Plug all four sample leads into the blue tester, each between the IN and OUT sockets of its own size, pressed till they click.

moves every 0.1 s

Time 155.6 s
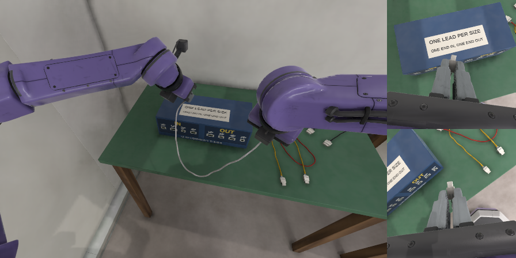C547 R547587326522587544578511438011e603517258 L494586364527580554583509445011e405543298

R493552511500478498500e514528524 L481552474499481499500
R493557512500476498500e515532526 L480556472499480499500
R493558512500476499500e514535526 L480558472499479499500
R494561514500477499500e510535526 L482560475499480499500
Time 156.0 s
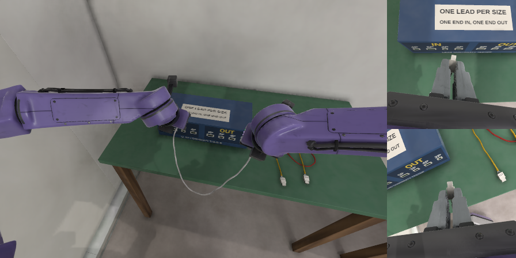C547 R544606330512587548592508462011e607527267 L488606354515580558594506466011e400547297

R494563517500479499500e507537527 L484562481499482499500
R497563523500483499500e501537528 L490561494499485500500
R499559529500487499500e498535527 L496557508499489500500
R503549534500492500500 L502547522
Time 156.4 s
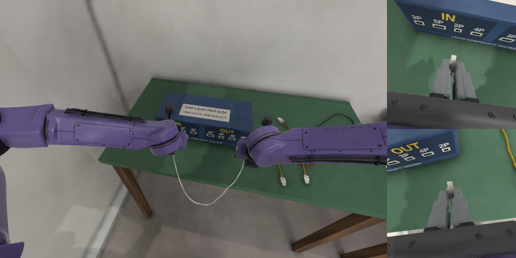C547 R543627338504587549598507480011e608539277 L485626353505581559598506483011e404554301

R505538535 L506536529
R505522529 L506521526
R504510519 L505510518
R502502510 L502502509
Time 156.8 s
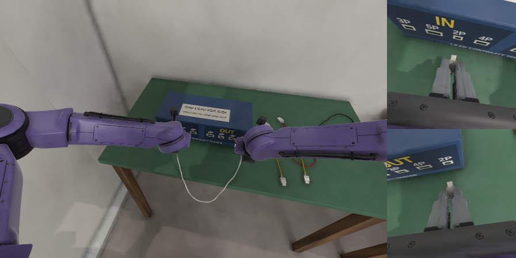C547 R545635348502587549598507482011e606545282 L486634361505581558599506484011e409559305

L501499504
hold
hold
hold
R501499505496500500500 L501499505
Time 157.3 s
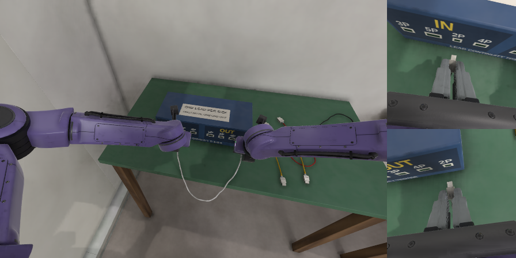C547 R545635348502587549598507482011e606546282 L486634361505581559598506484011e409560305

R502498510493500501500 L502499510501499499500
R503498515491500502500 L503499515
R504499516492500502500 L504500516
R504500515 L504500516
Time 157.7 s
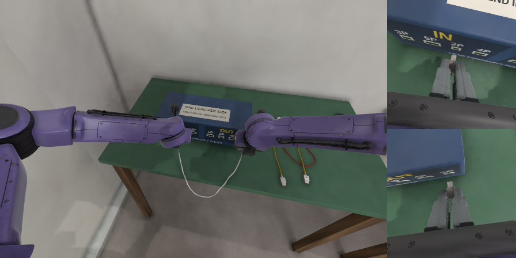C547 R546635352501591541598507482011e604546284 L487634366505580559599505485011e411560306

R503499513 L504500513
R502500508 L503500512
R501499504 L502500512
L503501514
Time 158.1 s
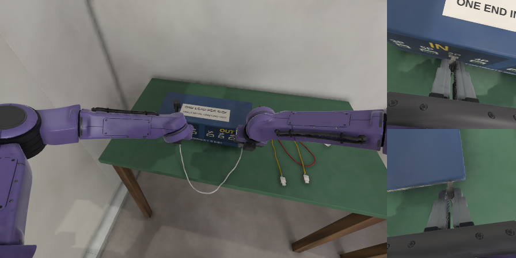C547 R547635356501592539598507481011e603547286 L488634370505581559599505485011e413561308

L503501516
hold
R500500504 L501501510
R501501507e501504501 L500500506
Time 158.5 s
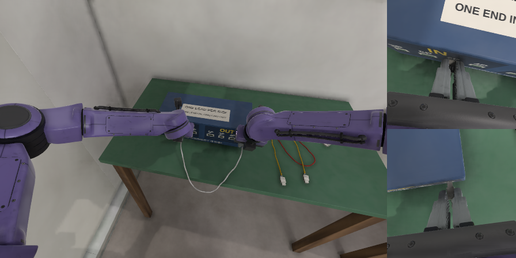C547 R547634356501592539598507481011e603547286 L489634372505582557599505485011e414562309

R502502511 L499500502
R503502514
R503502515 L500500501
R503502513 L500500502
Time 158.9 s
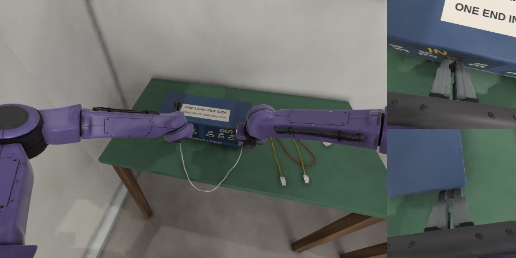C547 R547635358500592538598507482011e603548286 L489634371505581559599505484011e413562308

hold
R501501506 L499500502
R500501502
R500501501
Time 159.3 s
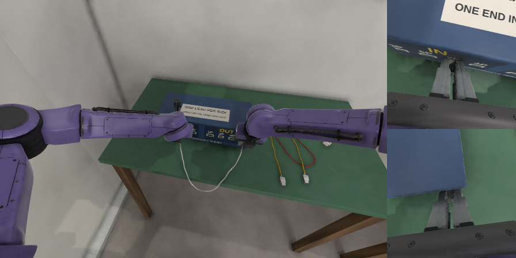C547 R547635358501592538598507481011e602548286 L488634371505580559599505484011e413561308

hold
R500500501 L500500502
hold
hold
R500500500 L499500500
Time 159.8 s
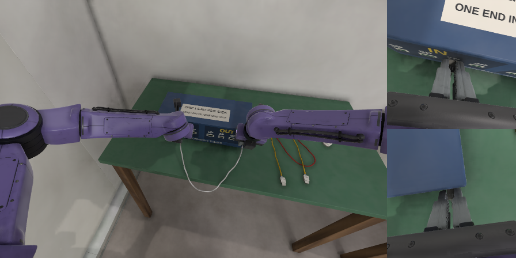C547 R547635358501592539598507481011e603547286 L489634371505581559599505484011e413561307

R499500498 L499500499
L498500498
hold
hold
hold
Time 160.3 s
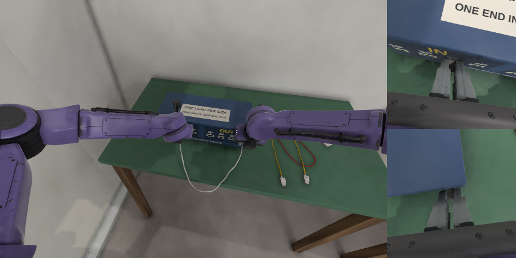C547 R547635357501592540598507481011e603547285 L488634370506580560599505484011e412561306

R499500498500500500510 L499500498500499501510
hold
L499499499500500500500
L500500500
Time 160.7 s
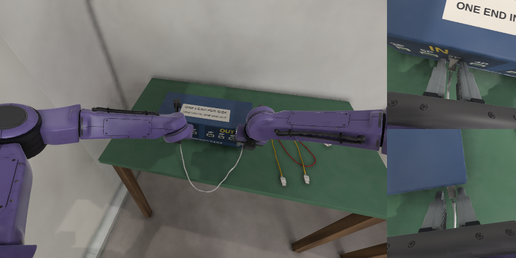C547 R547635357501592540598507481021e603547285 L488634370505580560599505485021e413561307

R500493498 L500493498
R499479494 L499479493
R496469486500498500500e508486487 L496469488500497500500
R493468475501495499500e512486483 L493468484500493500500
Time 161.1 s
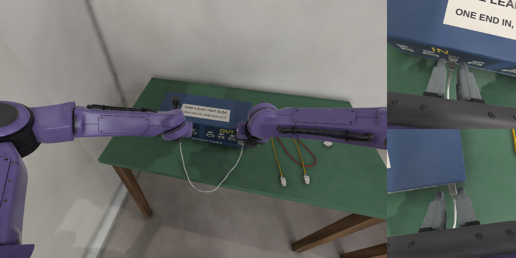C547 R546629355501592540598507482021e604544283 L488628368505580560599505485021e411558305

R489478466502492499500e514491483 L490479481500487500500
R486490461503489499500 L488490481500483499500
R485497458503487499527 L486497479499480499527
R484498456502486499500 L486497478499480499500
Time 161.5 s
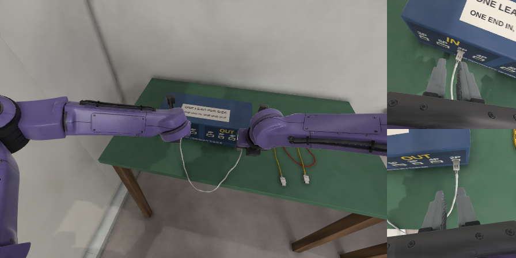C547 R542624342497590543600507494021e609541277 L484623362496580560600504503027e410554304

R485495460502488499500 L488495479499483500500
R489495469501492500500 L491495483500488500500
R493497481501495500500 L495497489500493500500
R497499492 L497499495500496500500
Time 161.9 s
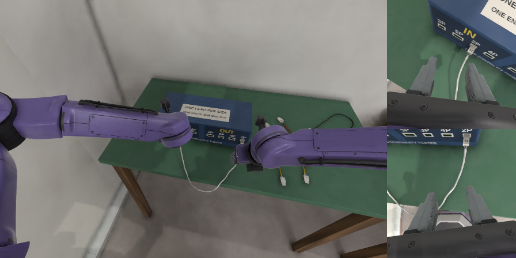C547 R538622331492589544600506505048e612540273 L481621356487580558598503519048e411551304

Re501503500 L499500499
hold
hold
hold
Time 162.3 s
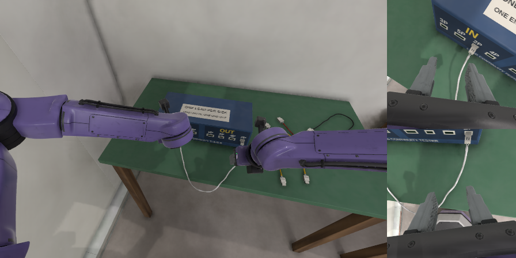C547 R538622330492589544600506506048e612540273 L480621355485580558598503520048e411551304

B500500497
B500500489
B500500477
B500500463
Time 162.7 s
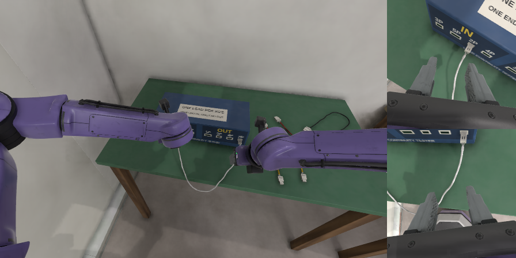C547 R538622330492589544600506506048e613540273 L480621355486581558598503520048e411551304

R502500499 L502499500 B500500451
B500500441
L502500500 B500500432
R501500500500501500500 B500500425
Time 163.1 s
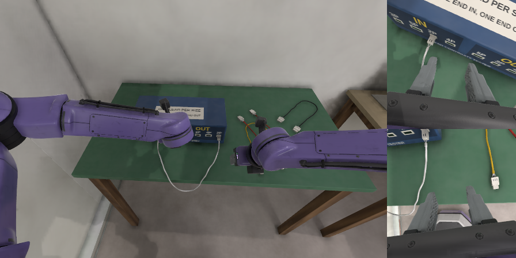C547 R538622330492589544600506506048e612540273 L481621355485581557598503520048e411551304

L501500499 B500500419
L501499500500501500500 B500500416
R501499499 B500500415
B500500416
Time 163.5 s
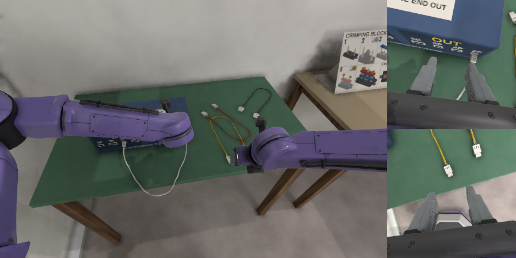C547 R538622330492589544600506506048e612540273 L481621355486581558598503520048e411551304

L500500499 B500500419
B500500424
R499500500 B500500431
L499500500 B500500440
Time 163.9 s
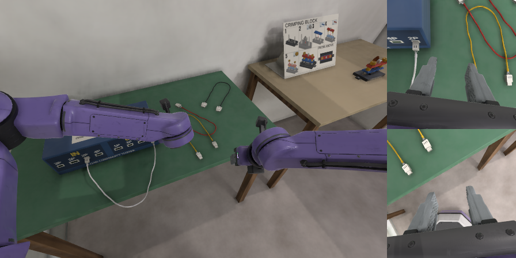C547 R538622330492589544600506506048e612540272 L481621355486581558598503520048e411551304

B500500451
R499500500 B500500462
L498500500 B500500475
R498500500 B500500488
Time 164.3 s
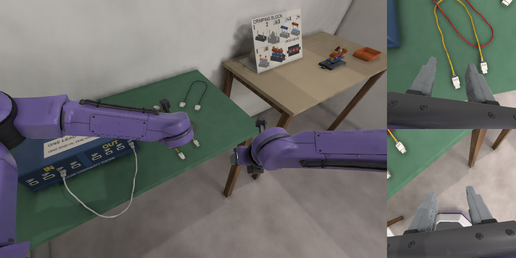C547 R538622330492589544600506506048e612540273 L481621355486581558598503520048e411551304

R498500501500499500500 L498500500500499500500 B505500500
B517500510
B533500520
B548501529
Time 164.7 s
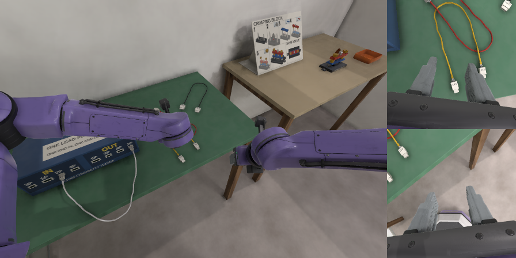C547 R538622331492589545600506506048e612540275 L480621356485580558598503520048e411551306

L499503504 B558502535
B564502538
R498500500 L498500500 B565502537
B563502535
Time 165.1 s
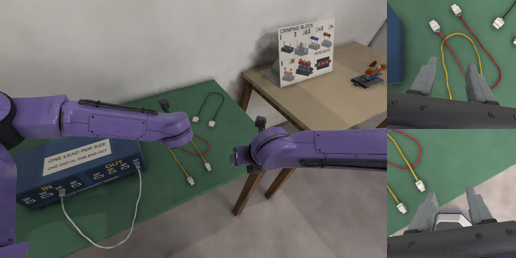C547 R538622330492589544600506506048e612540273 L480621355485581557598503520048e411551304

B556502532
B546501526
B532501518
R501498497 L501498497 B516500509
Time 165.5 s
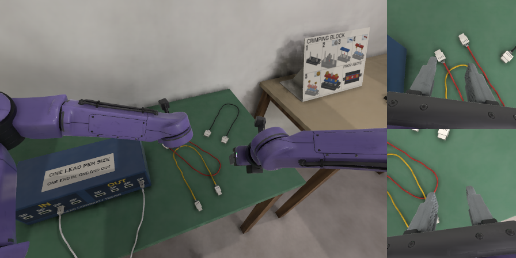C547 R537623330492590544600506506048e612540272 L480622355485581557598503520048e411551302

hold
hold
hold
hold
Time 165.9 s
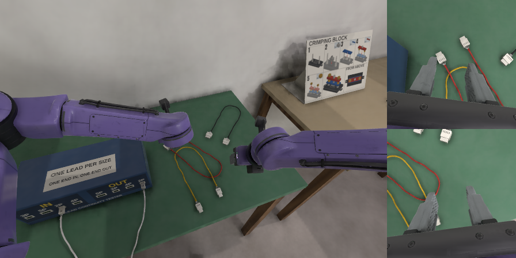C547 R538622330492589545600506507048e612540274 L480621355485580558598503520048e411551305

hold
hold
hold
hold
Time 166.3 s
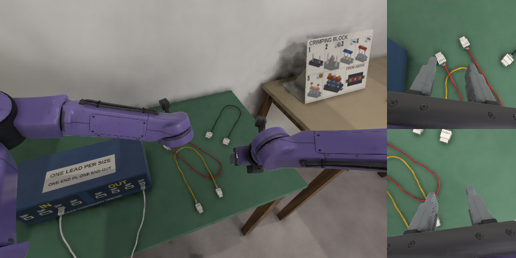C547 R538622330492589544600506506048e612540273 L480621355485581557598503520048e411551304

hold
hold
R495502496501496500500 L497503502500495500500
R490505491502492499500 L495505504500489499500
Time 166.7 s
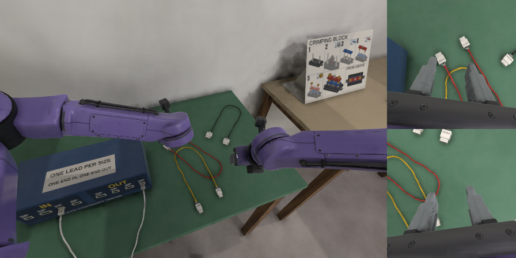C547 R538622330491589544600506507048e612540273 L480621355485581557598503521048e411551304

R485508486503488499500 L492508506500483499500
R483510485503487499500 L491510507500480499500
R481511483503485499500 L490512507500478499500
R480513483504485499500 L491514507500478499500
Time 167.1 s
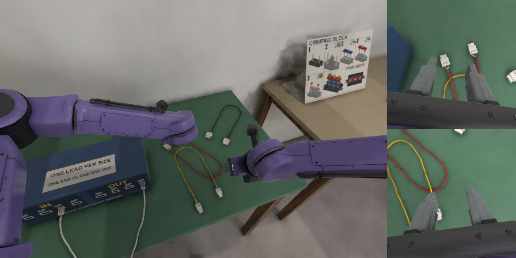C547 R532625325486588546597504522048e611541275 L477625358474581552590502543048e416552306

R480515483504485499500 L491516507500478499500
R480517483504485500500 L492518506500478499500
R480519484503485500500e495513512 L493520506500479499500
R481520485503486500500e494516513 L494521505500480499500
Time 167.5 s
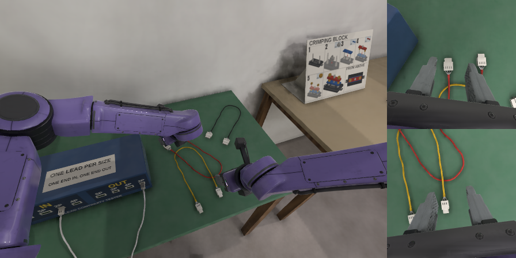C547 R525631319478586547592502540048e609544278 L474631360462581544576501565048e422556309

R485520488502489499500e494516513 L496520504500485499500
R489517492502493499500 L497518502500490499500
R494511496 L498511501500495499500
hold
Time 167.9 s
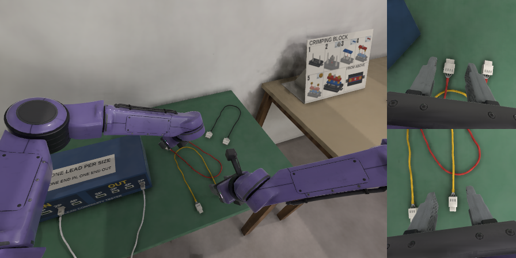C547 R520637316474585546587500549048e607549282 L473637361456582537565500576048e425561310

hold
hold
R501512499500499501478 L501512499500500500483
R501523498 L501522498
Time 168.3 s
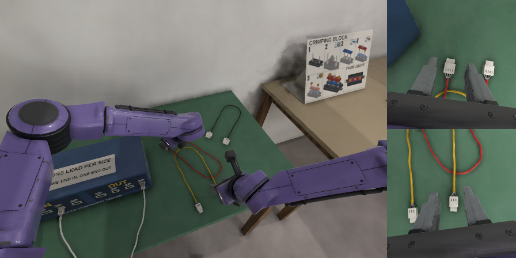C547 R520639316474585546587500550027e607550283 L473639361457582537565500576032e425561311

R501527498 L501527498
R500520499 L501520500
R500511500 L500511500
hold
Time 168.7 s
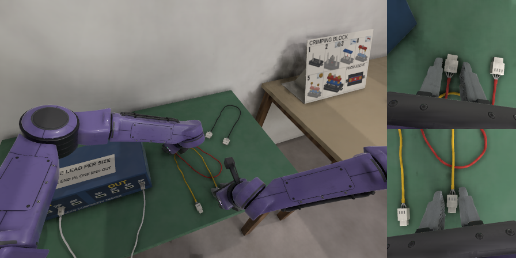C547 R520646315473585546587500550026e606555285 L473646361456582537565500576031e427566311

hold
hold
R500501499499499500474 L500501500500500500469
hold
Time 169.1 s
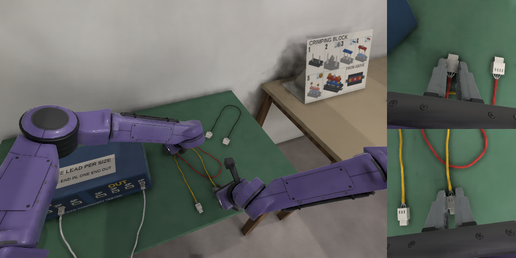C547 R520646315473585546586500551016e606555285 L473646361456582537565500576020e427566311

hold
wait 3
R499490502500501500500 L501490496500503500500
R499480505e501487495 L504480491500505500500
R497475510500501500500e499483495 L508474482500510500500
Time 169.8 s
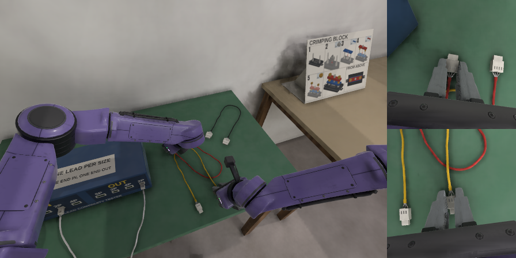C547 R520643316473585546587500550016e606553284 L474643359458582539567500574020e425564310

R496479512e498486497 L511478472500513500500
R494487516e493490502 L514487464500518500500
R493493518e491495505 L516494460500519500500
R493497519e491497506 L517499459500520500500
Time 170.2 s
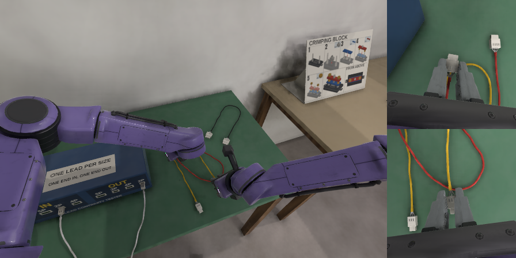C547 R519638321473585546587500550016e605549285 L478637348466582546580499560020e422558309

R494498517e493499505 L516500461500518500500
R496499513 L513501469499515500500
R497500509 L509500479499510500500
L505500490
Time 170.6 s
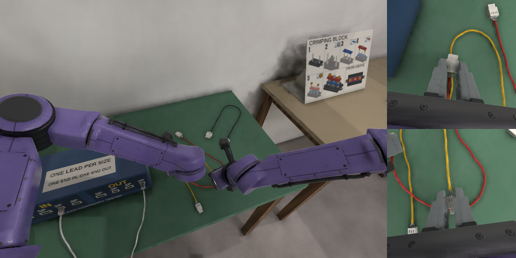C547 R517637326473585546587500550016e603548286 L483637337475582552590500544020e421557309

L502500496500502500500
hold
hold
hold
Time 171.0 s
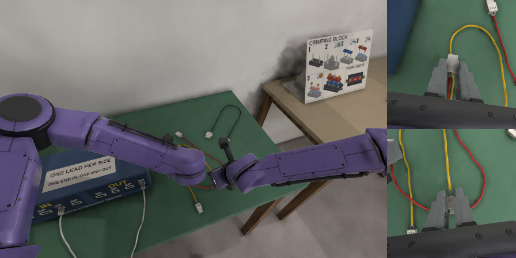C547 R517638326473585546587500550016e602549286 L484637336476582552591500542020e421557309

R497510504
R495520508
R494525510
R495520509500500500512
